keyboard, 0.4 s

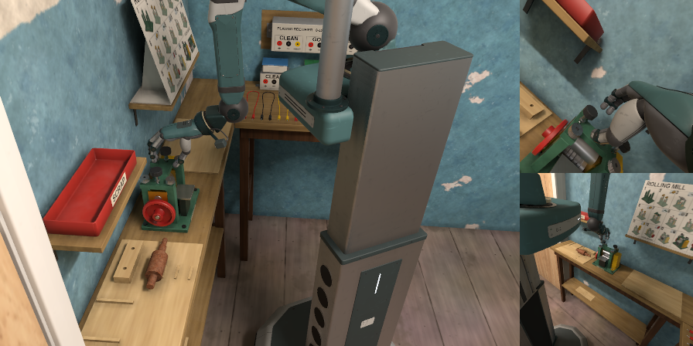R -237 677 1003, -38 93 -2, -92 -38 -4, 42, tips 15 18 124, 24 76 125, 6 75 125. Base. Camera 890, 1 58 81, 100 -2 0

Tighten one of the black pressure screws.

> d1 w1 j1
